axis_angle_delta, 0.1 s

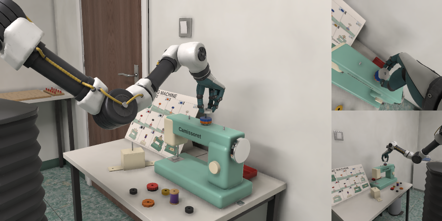R 580 -454 293, 1 2 -100, 96 -28 0, 34, tips 15 20 124, 24 70 125, 6 69 125, -10 43 56, -22 42 51. Base. Camera -429 -879 559, 84 49 -24, 51 -86 1

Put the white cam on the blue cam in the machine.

position: 0.2 0.0 -0.2; rotation: -0.02 0.99 -0.12 0.1; gripper: 1.9; thumb: 0.1 1.5 -0.3; index: -0.1 -0.8 -0.1; middle: 0.0 -0.5 -0.2; ring: 0.0 0.0 0.0; little: 0.1 -0.1 0.1
base: 0.0 0.0 0.0
